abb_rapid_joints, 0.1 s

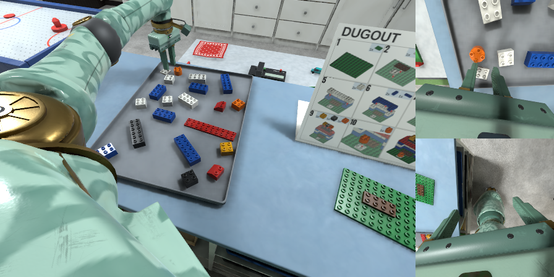R joints 158 75 -99 129 -112 148 -141, 339 -321 297, 0 0 -100, -63 -78 0, 110. L joints 88 64 -59 39 111 -112 -64, 520 672 52, 1 -1 -100, -95 -30 -1, 30. Torso joints 179. Base. Head 50 51. Camera 190 60 444, 41 48 -78, 76 -65 0
T_ROB_R: MoveAbsJ [158.0,75.3,-98.6,128.8,-112.3,148.0,-140.8], vmax, fine, tool0;
T_ROB_R: g_MoveTo 110.0;
T_ROB_L: MoveAbsJ [87.7,64.0,-59.4,38.6,111.2,-112.0,-63.9], vmax, fine, tool0;
T_ROB_L: g_MoveTo 29.5;
Set_torso [179.1];
Set_base [0.0,0.0,0.0];
Set_head [49.6,51.1];

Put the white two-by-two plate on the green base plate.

T_ROB_R: MoveAbsJ [158.0,75.5,-98.8,128.7,-112.5,148.1,-141.1], vmax, fine, tool0;
T_ROB_L: MoveAbsJ [87.7,64.1,-59.4,38.8,111.2,-112.1,-63.6], vmax, fine, tool0;
Set_base [-6.5,23.1,0.1];
